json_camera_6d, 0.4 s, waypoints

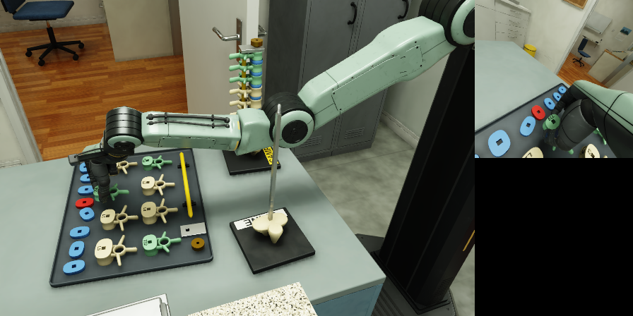R -341 79 938, -14 84 52, -56 -50 66, 17, tips 20 30 148, 20 81 150, 9 52 78, -14 50 69. Base. Camera 686, 0 -80 -60
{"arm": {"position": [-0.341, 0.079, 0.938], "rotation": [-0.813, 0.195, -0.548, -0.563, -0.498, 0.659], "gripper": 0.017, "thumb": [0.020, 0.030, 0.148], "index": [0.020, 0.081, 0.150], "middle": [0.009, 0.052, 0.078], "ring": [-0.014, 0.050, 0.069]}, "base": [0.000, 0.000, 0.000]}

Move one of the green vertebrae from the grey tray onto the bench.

{"arm": {"position": [-0.341, 0.073, 0.933], "rotation": [-0.809, 0.195, -0.554, -0.568, -0.498, 0.655], "gripper": 0.003, "thumb": [0.021, 0.045, 0.145], "index": [0.022, 0.067, 0.147], "middle": [0.009, 0.054, 0.075], "ring": [-0.014, 0.052, 0.067]}, "base": [0.000, 0.000, 0.000]}
